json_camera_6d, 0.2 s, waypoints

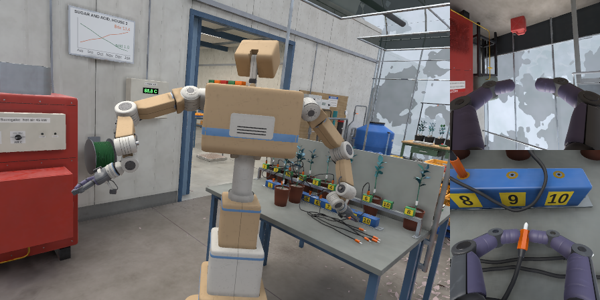R 682 372 1591, 59 53 60, 60 21 -77, 7, tips 0 -13 128, 0 11 129. L -581 156 1128, -88 46 -13, 25 20 -95, 25, tips 0 21 130, 0 -20 131. Base. Camera 625, 9 -98 -18
{"right": {"position": [0.682, 0.372, 1.591], "rotation": [0.538, -0.821, 0.194, 0.599, 0.210, -0.773], "gripper": 0.007, "thumb": [0.000, -0.013, 0.128], "index": [0.000, 0.011, 0.129]}, "left": {"position": [-0.581, 0.156, 1.128], "rotation": [0.410, 0.865, 0.289, 0.248, 0.199, -0.948], "gripper": 0.025, "thumb": [0.000, 0.021, 0.130], "index": [0.000, -0.020, 0.131]}, "base": [0.000, 0.000, 0.000]}

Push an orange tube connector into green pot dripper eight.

{"right": {"position": [0.703, 0.320, 1.548], "rotation": [0.767, -0.633, 0.106, 0.304, 0.214, -0.928], "gripper": 0.000, "thumb": [0.000, -0.001, 0.121], "index": [0.000, -0.012, 0.111]}, "left": {"position": [-0.581, 0.156, 1.127], "rotation": [0.409, 0.866, 0.289, 0.245, 0.201, -0.948], "gripper": 0.025, "thumb": [0.000, 0.021, 0.131], "index": [0.000, -0.021, 0.131]}, "base": [0.000, 0.000, -0.001]}
